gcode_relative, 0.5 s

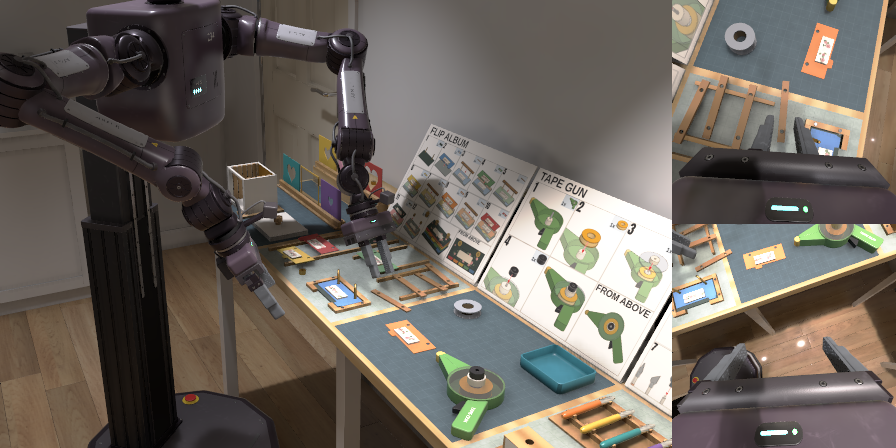R 420 -333 145, 44 25 -86, 50 -86 0, 110. L 540 -6 64, 42 -28 -86, -56 -83 0, 28. Camera 899 -1435 771, -29 88 -38, 95 31 0

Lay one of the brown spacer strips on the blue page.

T2 G91 G1 X8.4 Y-4.3 Z-23.6 A-0.1 B0.6 C-0.5 S28.4
